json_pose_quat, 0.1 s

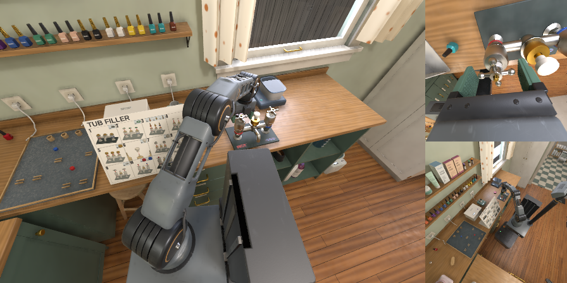R -255 -494 166, 0 1 -100, -98 -20 0, 77. Base. Head -95 52. Camera -67 91 739, -5 -61 -79, -100 9 0
{"arm": {"position": [-0.255, -0.494, 0.166], "rotation": [0.002, -0.776, 0.631, 0.002], "gripper": 0.077}, "base": [0.000, 0.000, 0.000], "head": [-1.657, 0.906]}

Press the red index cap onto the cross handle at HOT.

{"arm": {"position": [-0.255, -0.495, 0.176]}, "head": [-1.654, 0.907]}
